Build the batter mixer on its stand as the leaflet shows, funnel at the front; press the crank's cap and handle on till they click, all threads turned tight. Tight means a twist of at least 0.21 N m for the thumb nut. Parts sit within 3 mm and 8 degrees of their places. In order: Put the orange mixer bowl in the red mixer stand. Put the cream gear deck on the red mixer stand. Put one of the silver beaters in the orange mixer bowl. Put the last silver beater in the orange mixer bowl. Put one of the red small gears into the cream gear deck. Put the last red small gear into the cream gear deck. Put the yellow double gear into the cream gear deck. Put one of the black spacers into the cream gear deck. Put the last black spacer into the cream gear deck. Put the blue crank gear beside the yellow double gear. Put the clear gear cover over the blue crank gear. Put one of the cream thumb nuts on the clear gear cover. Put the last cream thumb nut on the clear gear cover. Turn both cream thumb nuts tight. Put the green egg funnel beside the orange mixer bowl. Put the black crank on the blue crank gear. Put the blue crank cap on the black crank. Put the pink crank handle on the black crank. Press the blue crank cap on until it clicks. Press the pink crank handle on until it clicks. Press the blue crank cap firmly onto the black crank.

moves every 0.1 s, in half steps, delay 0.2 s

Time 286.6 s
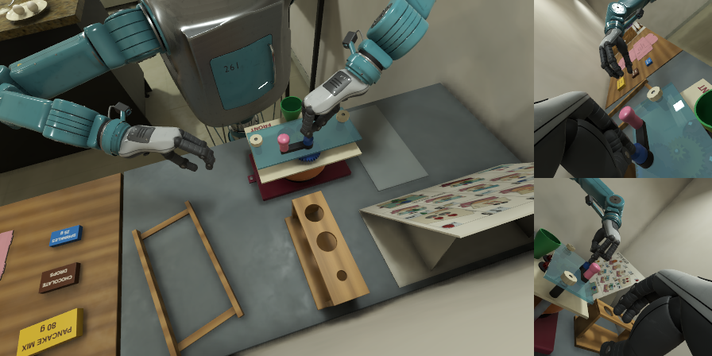C560 R453597317550586492585450487036t515521625i524572626m506572625e345576353 L511598334483598489583520551000t521456580i517450625m506456575e573552413

L498516496i500503499
L496506497
L497490499
L497472499
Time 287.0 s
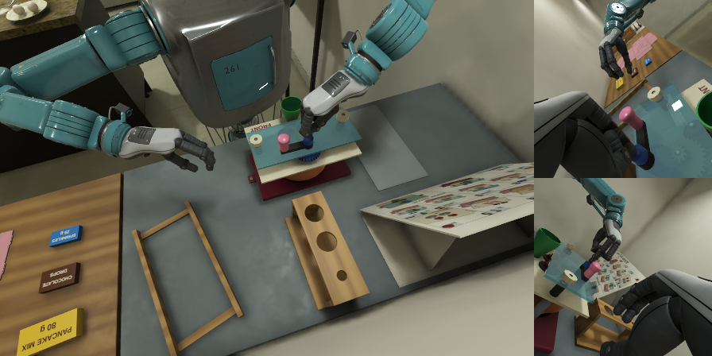C560 R453597316549587492586450487036t515521625i524572626m506572625e345577353 L510598334485598491584518551000t521456580i517453624m506456575e571550412

L485456497i500501500
L469458494
L450476486i500499501e470474477
L439492483e463478468
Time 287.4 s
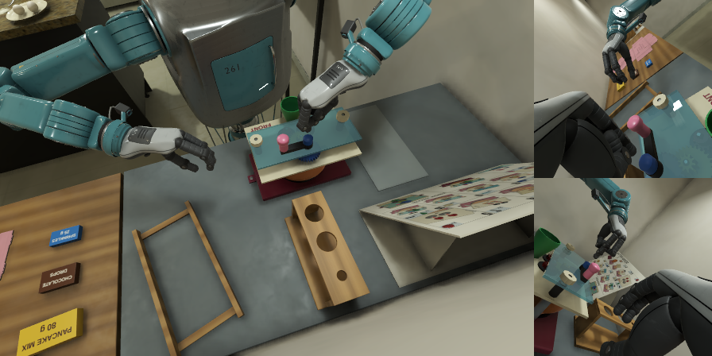C560 R453597316549587492586450487036t515521625i524572626m506572625e345577353 L506590333485598491584518551000t521456580i517453624m506456575e569547411

L447502485
L463506490
L482504496
hold
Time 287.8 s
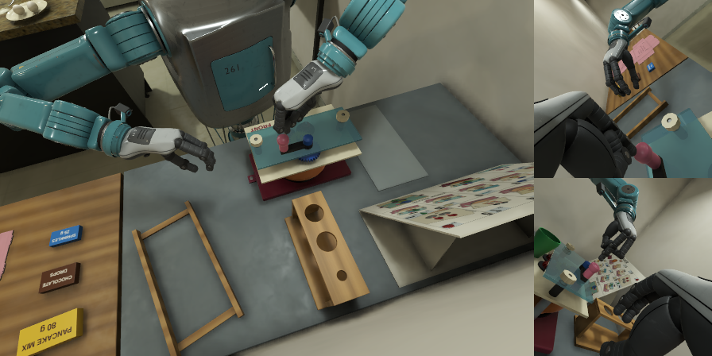C560 R453597316549587492586450487036t515521625i524572626m506572625e345577353 L497590330485598491584517551000t521456580i518454624m506456575e563544405

hold
hold
L515496503
L533494507
L554496512
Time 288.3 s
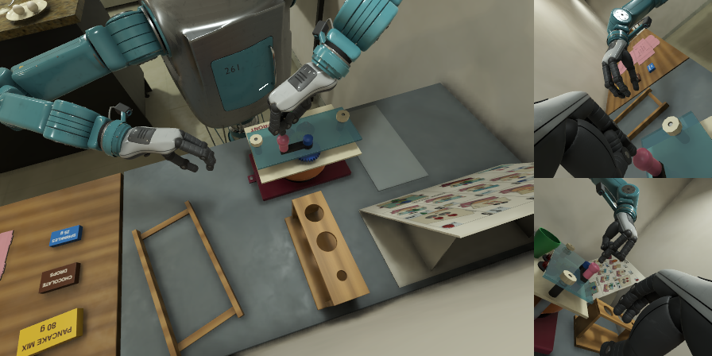C560 R453597316550587492586450487036t515521625i524572626m506572625e345577353 L496590330485598491584517551000t521456580i518454624m506456575e563544405

L567502515e532512531
L557516513e528514528
L536530508e518516513
L515536503
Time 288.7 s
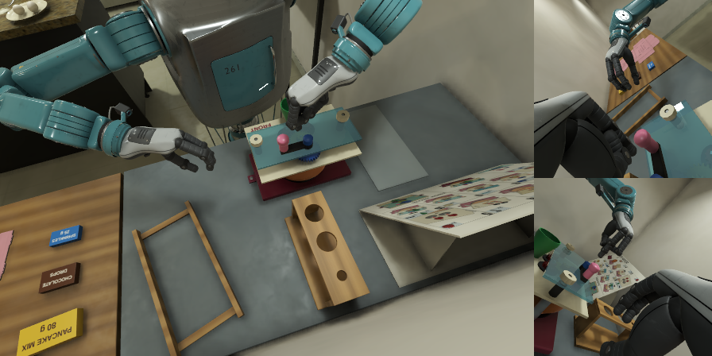C560 R453597316550587492586450487036t515521625i524572626m506572625e345577353 L508590333485598490584518551000t521456580i518454624m506456575e569546411

L503532501
L501526502
L503516501
L504514500
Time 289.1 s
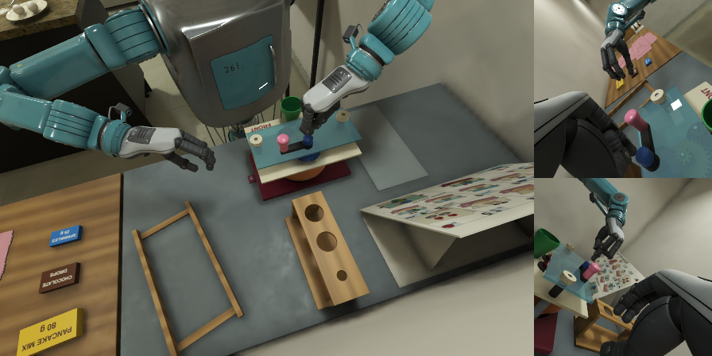C560 R453597316550586492586450487036t515521625i524572626m506572625e345576353 L510597333485598491584518551000t521456580i518454624m506456575e571550412

L505516502
L508524502
L510530502i499498501
L513538502i499497501
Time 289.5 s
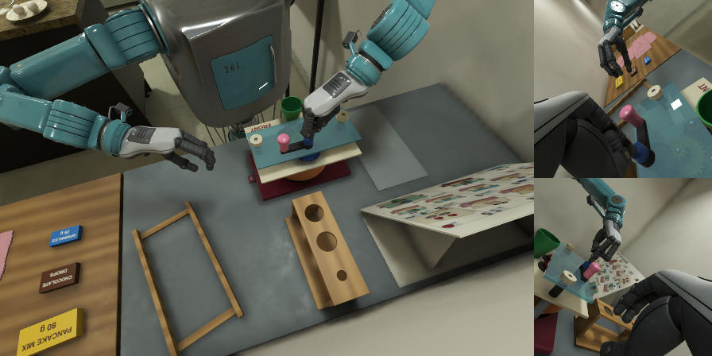C560 R453597316550586492585450487036t515521625i524572626m506572625e345576353 L511598334484598490584519551000t521456580i518453624m506456575e572551412

L513544502
L512546501
L509544500i500501500
L504534498
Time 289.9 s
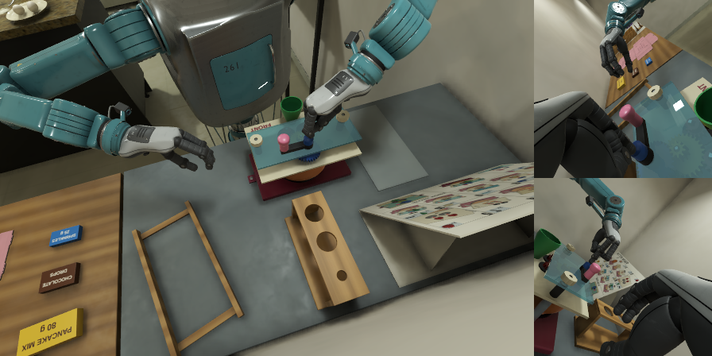C560 R452597317550586492585450487036t515521625i524572626m506572625e345576353 L512598334483598489583521551000t521456580i517450625m506456575e573552413

L500524496i500503499
L494514494
Re499500498 L493504495i500503499e488484490
L496486497
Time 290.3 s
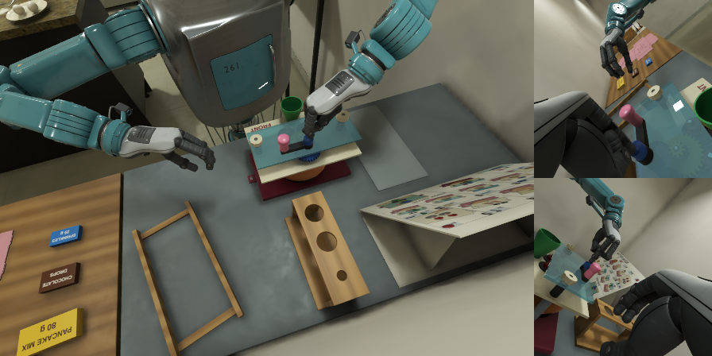C560 R453597316549587492586450487036t515521625i524572626m506572625e345576353 L511598334484598490584519551000t521456580i517452625m506456575e572552412

L496468497
L484456495i500499500
L469458494
L450476486
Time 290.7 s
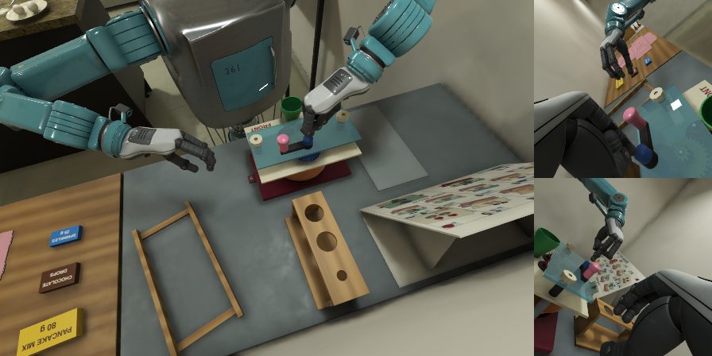C560 R453597316549587492586450487036t515521625i524572626m506572625e345576353 L511593333485598491584518551000t521456580i517453624m506456575e570548411

L437492484i500501500e465482469
L445502486e469482476
L463506490i500501500e479492482
L481506494i500499500
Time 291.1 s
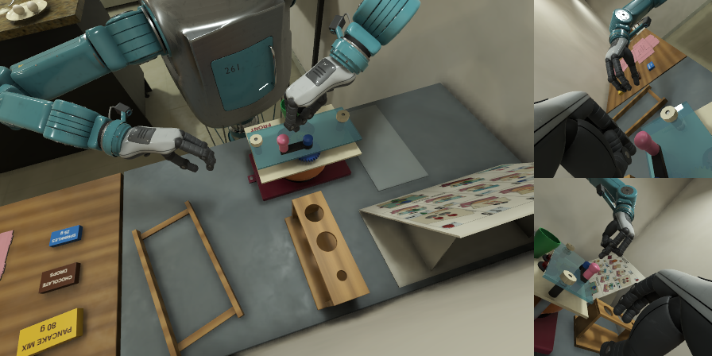C560 R453597316549587492586450487036t515521625i524572626m506572625e345576353 L500589331485598491584517551000t521456580i517453624m506456575e564544406

hold
hold
Li500498501
Li500498501
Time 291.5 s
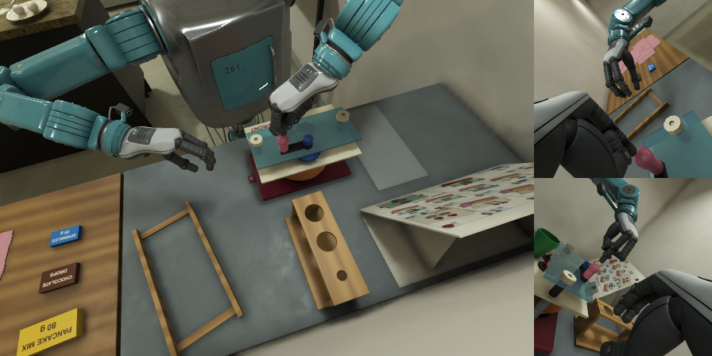C560 R453597316549587492586450487036t515521625i524572626m506572625e345576353 L496590329485598491584517551000t521456580i518454624m506456575e562544405

hold
L503500501
L515496503
L532494508
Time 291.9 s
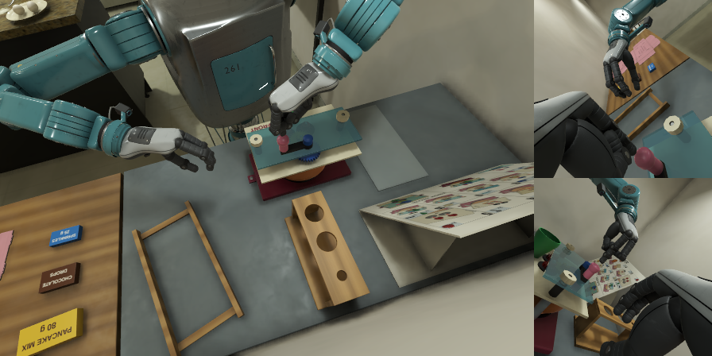C560 R453597316550587492586450487036t515521625i524572626m506572625e345576353 L497590330485598491584518551000t521456580i518453624m506456575e562544405

L552496513
L563502516
L552518513e525514521
L531532506
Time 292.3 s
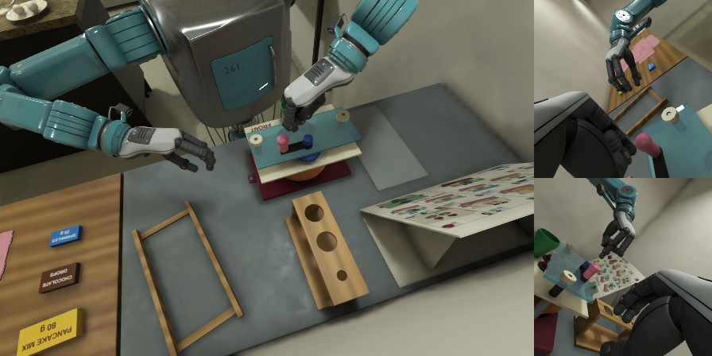C560 R453597316550587492586450487036t515521625i524572626m506572625e345576353 L506589332485598491584518551000t521456580i518453624m506456575e568546410

L513536502
L504534500
L502524499
L500516500
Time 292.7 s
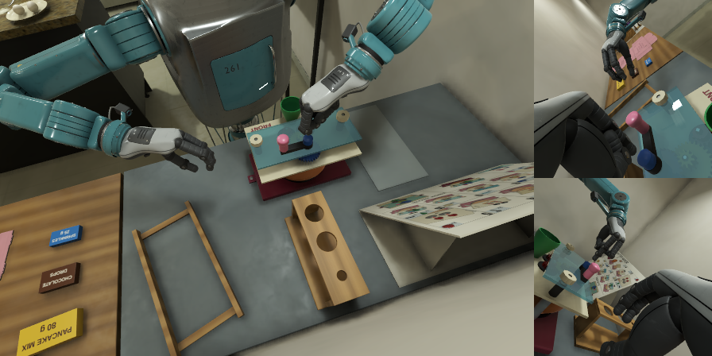C560 R453597316550587492586450487036t515521625i524572626m506572625e345576353 L510596333485598491584518551000t521456580i518453624m506456575e570550411

L503514501
L505516502
L505524502i499499500
L507530501
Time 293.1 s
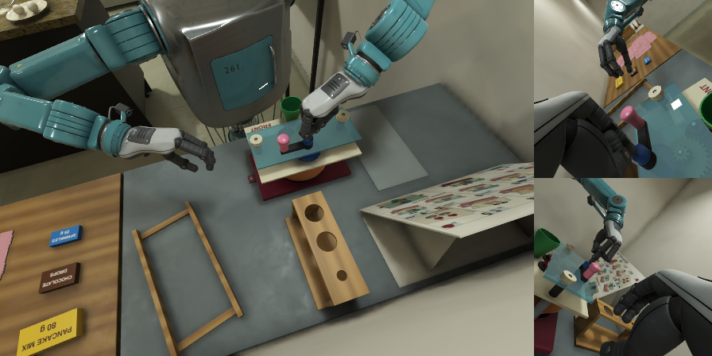C560 R453597316550586492586450487036t515521625i524572626m506572625e345576353 L510598333484598490584518551000t521456580i518452624m506456575e571551411

L509536500503502496500
L512542501
hold
hold
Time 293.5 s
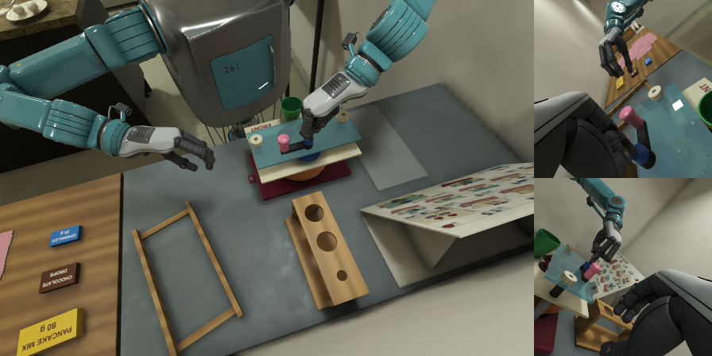C560 R452597317550586492585450487036t515521625i524572626m506572625e345576353 L511598333484598489584519551000t521456580i517453624m506456575e572552412

L506534499
L502522499i499499500e495494496
L499512498e493490495
L499502498e494490497
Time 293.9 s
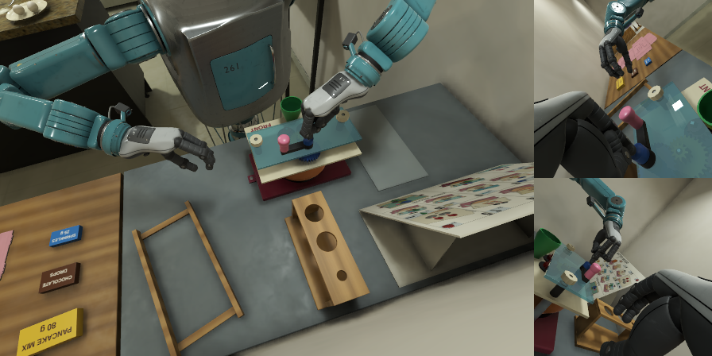C560 R453597316550587492586450487036t515521625i524572626m506572625e345576353 L511598333484598490584519551000t521456580i517453624m506456575e571551411

L499484498e493484499
L497466499
L485456497i500499500
L471460493
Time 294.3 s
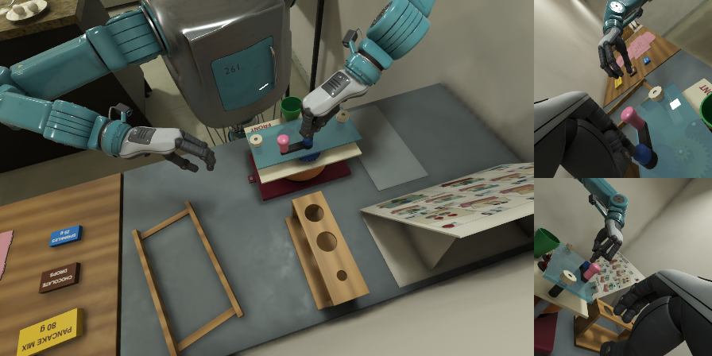C560 R453597316549587492586450487036t515521625i524572626m506572625e345576353 L510595333485599491584517551000t521456580i517454624m506456575e570548411

L452476487i500499500
L440492484i500499500
L446502488
L464504492i500499500e482490487
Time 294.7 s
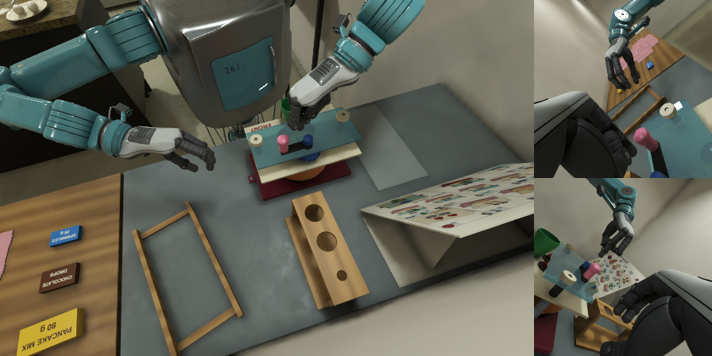C560 R453597316549587492586450487036t515521625i524572626m506572625e345576353 L501589331486599491585517551000t521456580i518455623m506456575e565545407

L482504496
hold
Li500499500
hold
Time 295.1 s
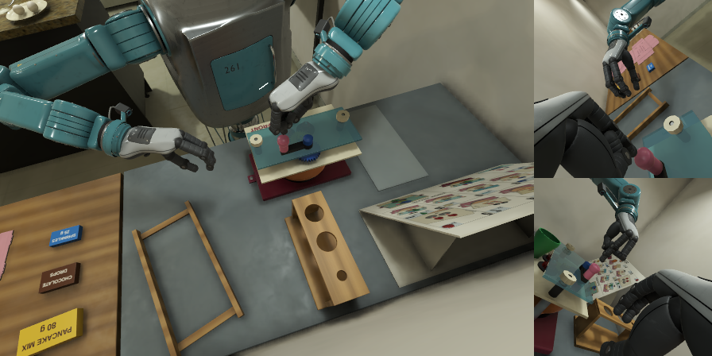C560 R453597316549587492586450487036t515521625i524572626m506572625e345576353 L496590329486599491584517551000t520456580i518455623m506456575e562544404

hold
L506484503499498503500
L519470510497494504500
L552474525495488507500
L582492540492482511500e565508581
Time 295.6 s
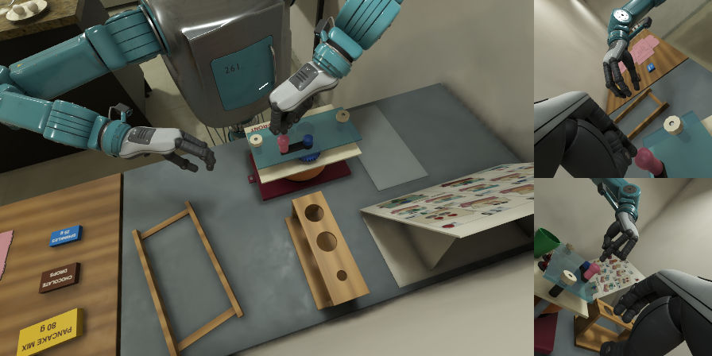C560 R453597316550587492586450487036t515521625i524572626m506572625e345576353 L497587330485598490584518552000t520456580i518455623m506456575e564543407

L600508551491480514500e571518596
L601516553491482514500e568532602
L600518551490482512500e557540599
L600522551492482511500e548548599
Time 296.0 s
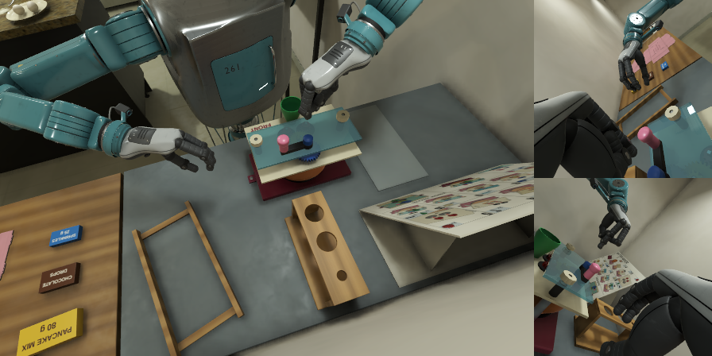C560 R453597316550587492586450487036t515521625i524572626m506572625e345576353 L514586338479596482575528560000t520456580i518456623m506456575e578546426

L600524551491482509500e537548600
L600524551491484509500e529552598
L600524551491484509500e518552599
L600522551491482509500e508548593
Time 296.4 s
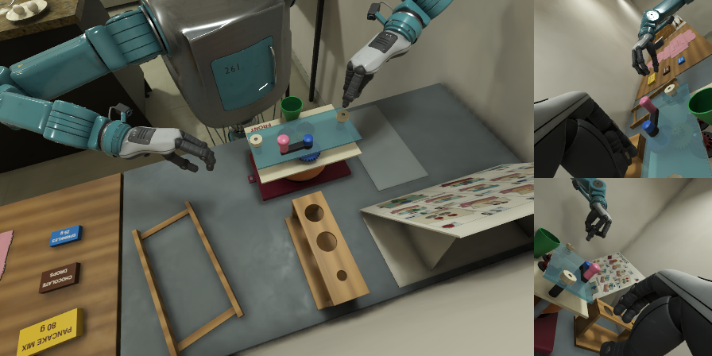C560 R453597316550587492586450487036t515521625i524572626m506572625e345576353 L535591349474592472563538567000t520456580i518456623m506456575e586557447

L592522549490484507500e501540583
Re503506501 L582518543490486507500
L562514531494490506500
L540510520496494502500
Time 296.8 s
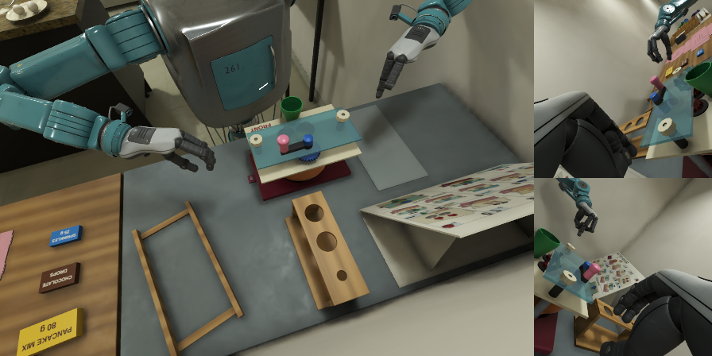C560 R453597316550587492586450487036t515521625i524572626m506572625e345576353 L555595359472588462552547571000t520456580i518456623m506456575e587566465

L521504509498496501500
L506502503
hold
hold
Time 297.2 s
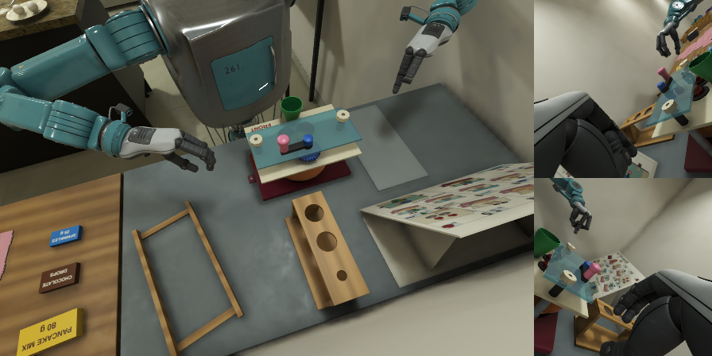C560 R453597316549587492586450487036t515521625i524572626m506572625e345577353 L563597363472586458548550572000t520457580i518456623m506456575e586568469

hold
Li499495502
Lt500499508i498487504m500500504
Lt499507528i498470505m499498520
Lt496532542i501454502m498478542
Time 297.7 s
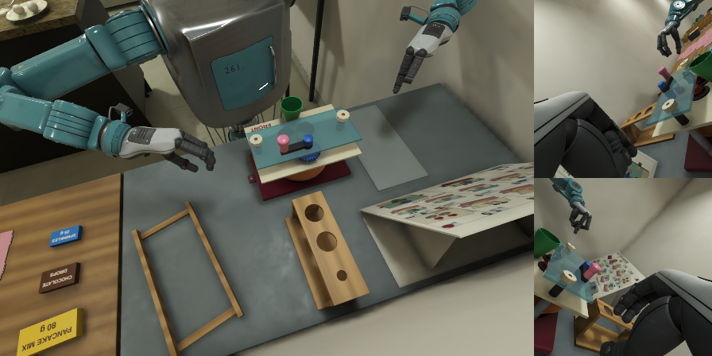C560 R453597316549587492586450487036t515521625i524572626m506572625e345577353 L563597363472587458548550572000t521456581i518453624m506456575e586568469

Lt496549533i503456498m498445543
Lt496547514i502473497m499448527
Lt498527501i504484496m500463508
Lt499512498m500483500
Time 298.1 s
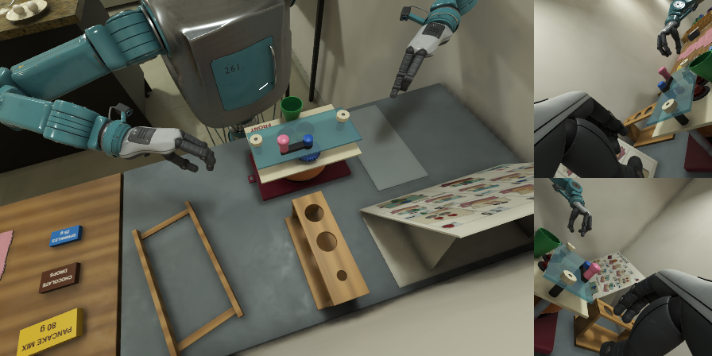C560 R453597316549587492586450487036t515521625i524572626m506572625e345577353 L562597363472587459548550572065t516493625i518405627m504421623e586568469

hold
hold
Li500498499
hold
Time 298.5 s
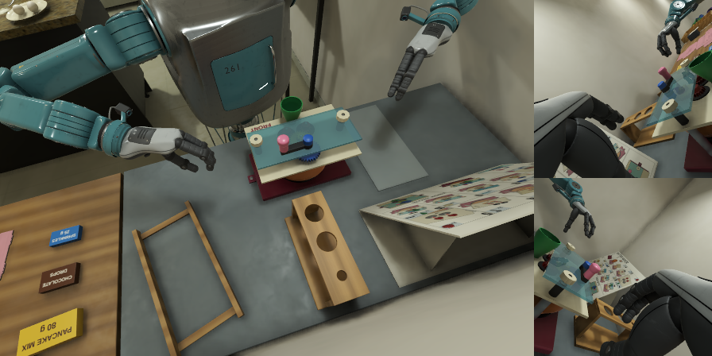C560 R453597316549587492586450487036t515521625i524572626m506572625e345577353 L562597363472587459548550572096t515512623i521396625m504394625e586568469

hold
hold
hold
hold
hold
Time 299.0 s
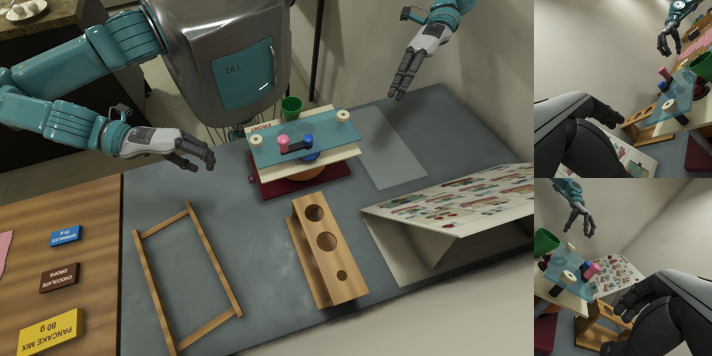C560 R453597316549587492586450487036t515521625i524572626m506572625e345577353 L562597363472587459548550572096t515512623i521398626m504394625e586568469

hold
hold
hold
hold
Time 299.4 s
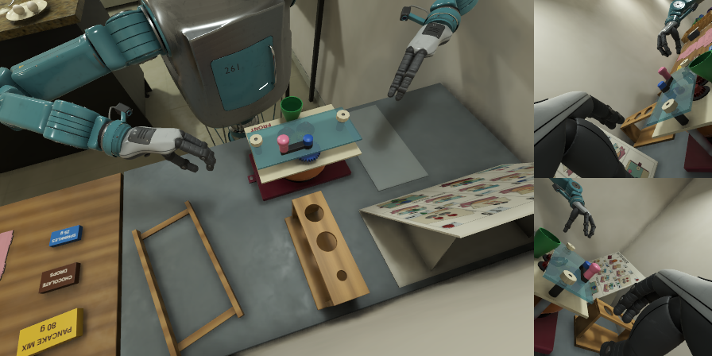C560 R453597316549587492586450487036t515521625i524572626m506572625e345577353 L562597363472587459548550572096t515512623i521398626m504394625e586568469

hold
hold
hold
hold
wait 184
done
